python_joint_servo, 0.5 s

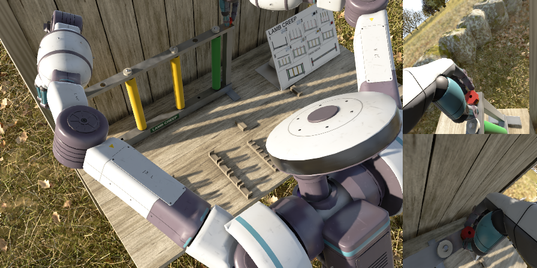R joints 146 41 -120 80 75 -83 91, 896 -366 405, 0 0 -100, 60 -80 0, 23, tips 20 31 153, 33 76 155, 7 74 154. L joints 137 25 -115 52 87 -114 132, 896 353 408, 0 0 -100, 41 -91 1, 41, tips 22 -27 153, 34 -89 155, 9 -89 154. Torso joints 423. Base. Camera -99 435 1326, 51 -33 -80, -58 -82 -4
right.servo_j([2.548, 0.707, -2.091, 1.404, 1.313, -1.440, 1.593])
right.gripper.move(0.023)
right.move_thumb(0.020, 0.031, 0.153)
right.move_index(0.033, 0.076, 0.155)
right.move_middle(0.007, 0.074, 0.154)
left.servo_j([2.393, 0.432, -2.007, 0.906, 1.525, -1.991, 2.308])
left.gripper.move(0.041)
left.move_thumb(0.022, -0.027, 0.153)
left.move_index(0.034, -0.089, 0.155)
left.move_middle(0.009, -0.089, 0.154)
torso.move(0.423)
base.move(0.000, 0.000, 0.000)

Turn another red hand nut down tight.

right.servo_j([2.527, 0.631, -2.102, 1.312, 1.364, -1.591, 1.805])
right.gripper.move(0.008)
right.move_thumb(0.026, 0.069, 0.140)
right.move_index(0.030, 0.057, 0.148)
right.move_middle(0.008, 0.056, 0.146)
left.servo_j([2.389, 0.430, -2.008, 0.903, 1.525, -1.989, 2.307])
left.gripper.move(0.040)
left.move_thumb(0.021, -0.028, 0.154)
left.move_index(0.033, -0.089, 0.155)
left.move_middle(0.009, -0.088, 0.154)
torso.move(0.425)
